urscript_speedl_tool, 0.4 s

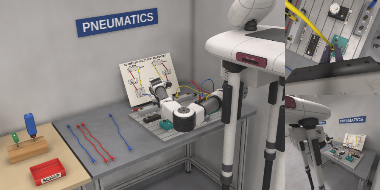R 88 770 1584, 22 86 45, 90 0 -44, 14. Base. Camera 892, -2 39 92, 100 6 0

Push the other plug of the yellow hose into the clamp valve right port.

speedl(in_tool([0.024, 0.028, 0.070, -0.07, 0.31, 0.07]), a=5)
rq_move(254)
set_base([0.000, 0.000, 0.000])
